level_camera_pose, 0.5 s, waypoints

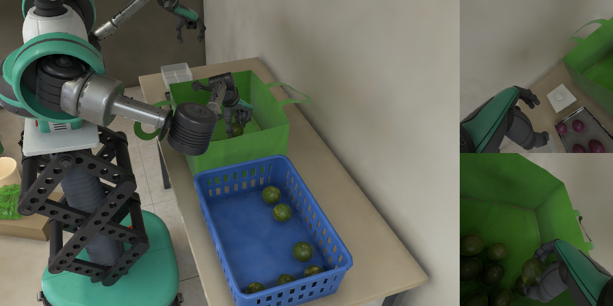R 14 861 1090, 3 97 -26, 46 22 86, 49, tips 15 11 125, 24 75 125, 7 75 125, -10 42 56, -22 42 51. L -153 722 1477, -1 100 -1, -96 -1 -29, 57, tips 15 -11 124, 24 -82 126, 6 -83 125, -10 -41 66, -21 -40 59. Base. Camera 990, 0 66 75, 100 0 0
R504715523503597474546522586049t500500500i500500500m500500500r500500500l500500500 L462681619499600499404499471057t500500500i500500500m500500500r500500500l500500500 B500500500

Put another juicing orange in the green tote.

R502739524503597475546521586035t500502500m500499500l501499501 L462680619499600499404499471057
